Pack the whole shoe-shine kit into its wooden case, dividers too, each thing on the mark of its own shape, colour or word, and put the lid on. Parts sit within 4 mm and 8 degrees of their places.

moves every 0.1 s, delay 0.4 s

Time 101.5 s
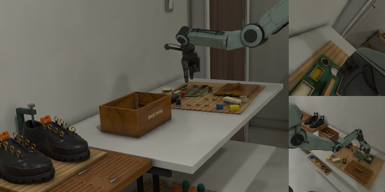C514 R557602743499600499540501591045t519512649i519600650m508553590r487549579e619543663

hold
R500506500
R500512500
R499515500
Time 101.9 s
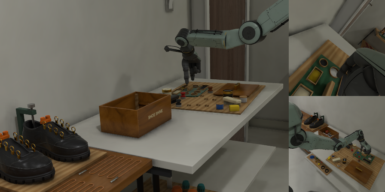C514 R558604744500600499543501590045t519512649i519600650m508553590r487549579e618540665

R499514500
R500511500
R500508500
R500504500
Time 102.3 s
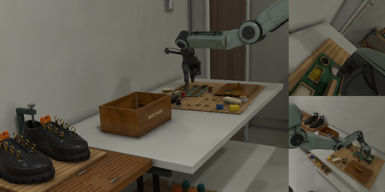C514 R558607744500600499543501590045t519512649i519600650m508553590r487549579e618539665

hold
hold
Rt500503500i500498500
Rt500506500i500495500
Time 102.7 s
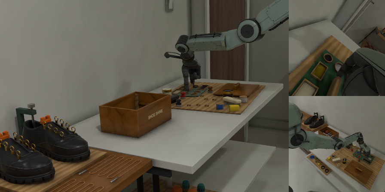C514 R557612744500600499543501590045t519512649i519600650m508553590r487549579e617538666

R500499500
Rt500505500i500495500
Rt500504500i500495500
Rt500499500i500499500
Rt501510499i502489499m500500498r500500499
Rt502522496i503478496m500499496r500500496
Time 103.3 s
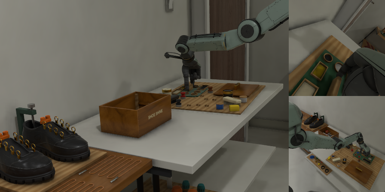C514 R557612744500600499543501590039t519517649i519596650m508553590r487549579e617538666

Rt503531493i504470493
R500499500m500500496r500500496
Rt502532493i504469493m500500496r500500497
R500498500m500500496r500500497
R500497500m500500496r500501497
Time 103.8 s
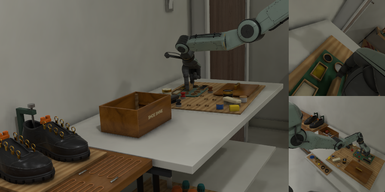C514 R557612744500600499543501590034t519519649i520593650m508552587r487549577e617538666

R500495500
R500495500m500500496r500501497
R500494500
R500492500m500501497r500501497
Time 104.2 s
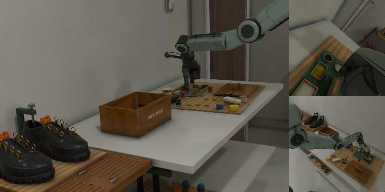C514 R557612744500600499543501590033t519520649i519592650m508552582r487549573e617538666

R500492500
R500493500
R500496500
R500498500
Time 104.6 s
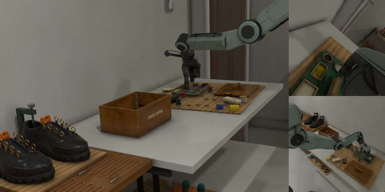C514 R557609744500600499543501590033t519520649i519592650m508552578r487550570e617539665

hold
hold
R501490498
R502480496501498500500
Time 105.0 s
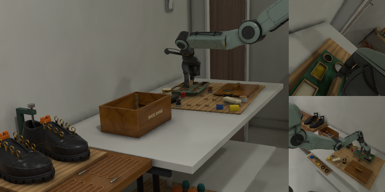C514 R557607744500600499543501590034t519520649i519592650m508553577r487551568e618539665

R503478492501494500500
R506480487500491500500
R507480485499490500500
R507481483499489500500
R508483480500486499500
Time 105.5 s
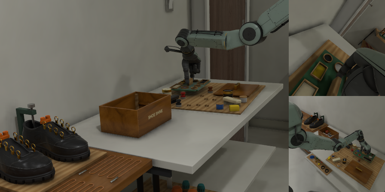C514 R557604744500600500542500591034t519520649i519592650m508553577r487551568e619542664

R510486476500483499500
R511486473500481500500
R512487468500478500500
R513488464499475500500
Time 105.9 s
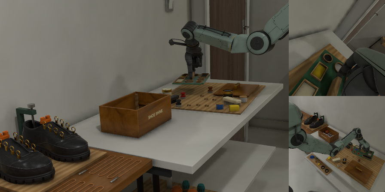C514 R560595738499600500530500595034t519520649i519592650m508553577r487551568e626551658

R513491463499473500500
R512493463500473499500
R510495463499473499500
R509496464499474500500
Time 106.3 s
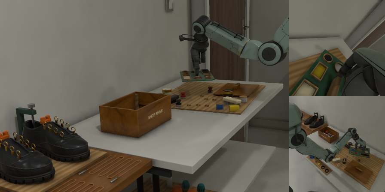C514 R564589727500600500503500600034t519520649i519592650m508553577r487551568e636562650

R509497464499474500500
R508498463499473500500
R506500463499473500500
R505501464499473500500
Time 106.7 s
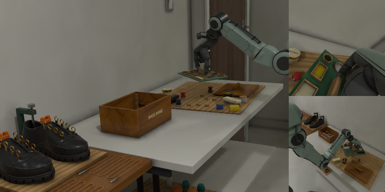C514 R570584708501600501458500591034t519520649i519592650m508553577r487551568e648570641

R504501464498473500500
R503502464498473500500
R501503465499474499500
R500503465499474499500
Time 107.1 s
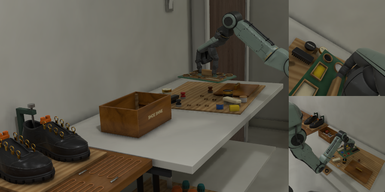C514 R573584691500600501425499566034t519520649i519592650m508553577r487551568e658575635

R499504464498473500500
R498505463498473500500
R496506464499473500500
R495507464499473500500
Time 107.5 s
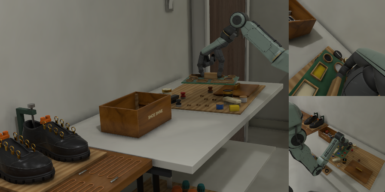C514 R575584675501600501405500531034t519520649i519592650m508553577r487551568e663577632

R493508463498473499500
R491508463498474499500
R488509462499474500500
R486511461499473500500
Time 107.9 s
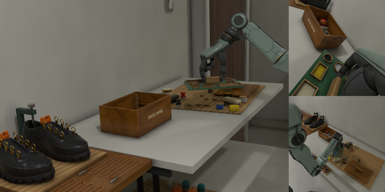C514 R574586659500600502401501490034t519520649i519592650m508553577r487551568e664577630

R483514459499473499500
R480516458499475499500
R476519456498477500500
R473522457498482500500
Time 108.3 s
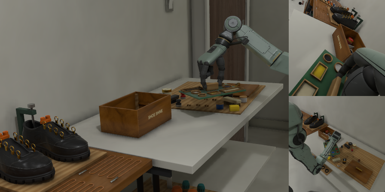C514 R570590643500600502413501451034t519520649i519592650m508553577r487551568e660576629

R473525461499490500500
R476526468
R484523480
R492516491499500501500
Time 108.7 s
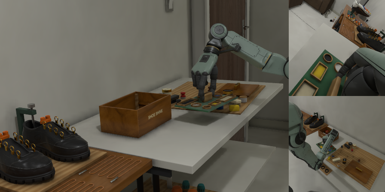C514 R561597625501600501438502421034t519520649i519592650m508553577r487551568e651574628

R497508498
R499502500
hold
hold
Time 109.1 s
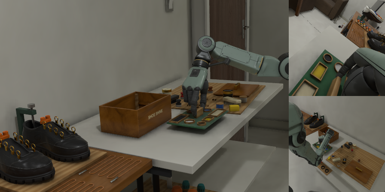C514 R551608611501600501446502416034t519520649i519592650m508553577r487551568e645572625

R500501500
R500502500
R500503500
R500504500
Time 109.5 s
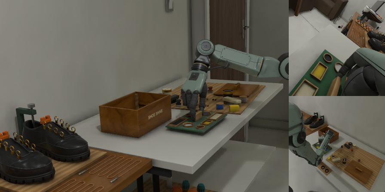C514 R550610610501600500446501416034t519520649i519592650m508553577r487551568e645572625

R500504500
R500504500
R500504500
R500503500
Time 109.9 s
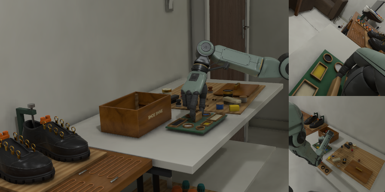C514 R550611610501600500446501416034t519520649i519592650m508553577r487551568e645572624

R500502500t503532493m500501499r500501499
hold
hold
Rt502516498i502484498
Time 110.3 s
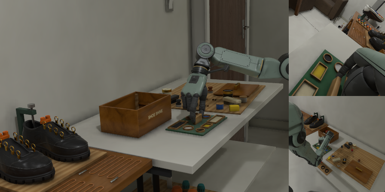C514 R550614610501600500446501416034t519520649i519592650m508553577r487551568e645572624

Rt499500500i500499500m500499501r500499501
Rt500499500i500501500
hold
Rt500500499i500501500
Rt500499500
Rt500495500i500504500
Rt500493500i500507500m500499506r500498505
Rt500495500i500506500m500498508r500497507
Rt500498500i500502500m500499509r500498508
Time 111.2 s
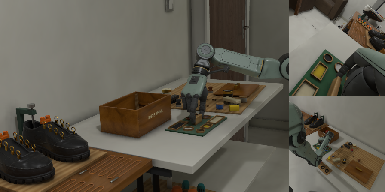C514 R550614610501600500446501416037t519518649i519595650m508553577r487551568e645572624

R500497500t500501500i500499500m500500507r500500507
R500493500
R501487501500501500500m500501503
R504481503500503499500r500500501
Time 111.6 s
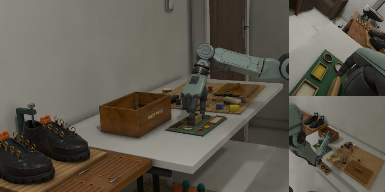C514 R550614610501600500446501416046t519512649i519601650m508552582r487549572e645572624

R512477511498508498500
R523475521495516497500
R532479529492523496500
R537485532491526496500
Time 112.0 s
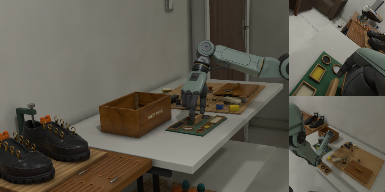C514 R551610611501600500445501416045t519512649i519600650m508552589r487549579e645572624

R539491534492526495500
R539495534492526495500
R539499534492527495500
R540502533492527495500
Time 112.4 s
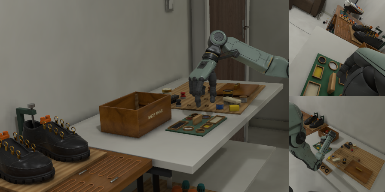C514 R562600620503600491424496435045t519512649i519600650m508553589r487549579e654575626

R538506532492525495500
R534510529493523495500
R526514522495518496500
R516515513497511497500
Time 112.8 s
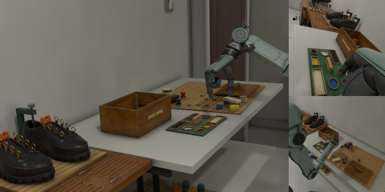C514 R577598632503598478406495466045t519512649i519600650m508553589r487549579e672579624

R508512506499505498500
hold
hold
hold
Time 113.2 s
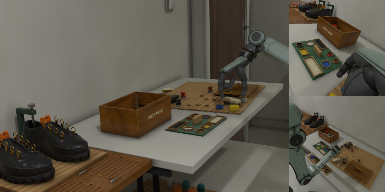C514 R593602644499594466400499501045t519512649i519600650m508553589r487549579e685580617

R500502500t500504500i500496500
R500505501t500505500i500495500
R500507500t500505500i500495500
R500507500t500505500i500495500
